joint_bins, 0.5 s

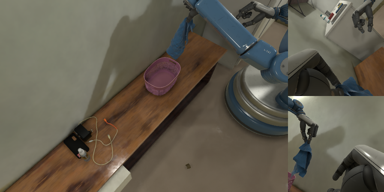R joints -6 15 -63 118 -22 -18 43, 338 290 274, 24 74 -63, 57 41 71, 11, tips 21 43 177, 22 89 178, 8 62 106, -14 58 94, -30 56 85. L joints -41 43 62 114 102 -84 -77, 375 649 400, 32 2 -95, -51 84 -16, 0, tips 21 -53 177, 24 -73 178, 9 -64 89, -14 -61 79, -31 -59 72. Torso joints 257. Camera -334 1273 1038, 49 -24 -84, -45 -89 -1

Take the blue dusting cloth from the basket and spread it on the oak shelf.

148 126 108 125 97 114 100 22 128 128 128 128 128 128 128 128 128 128 128 128 128 128 128 128 122 114 150 111 150 157 0 128 128 128 128 128 128 128 128 128 128 128 128 128 128 128 128
